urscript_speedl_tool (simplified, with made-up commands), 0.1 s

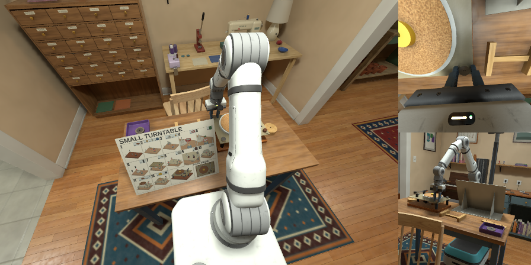R 92 642 637, 1 100 0, -97 1 -24, 29. Base. Head -11 51. Camera 1546, 0 78 62, 100 0 0

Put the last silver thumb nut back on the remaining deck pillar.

speedl(in_tool([0.000, 0.000, 0.000, 0.00, 0.00, 0.00]), a=5)
rq_move(174)
set_base([0.000, 0.000, 0.00])
set_head([0.00, 0.00])
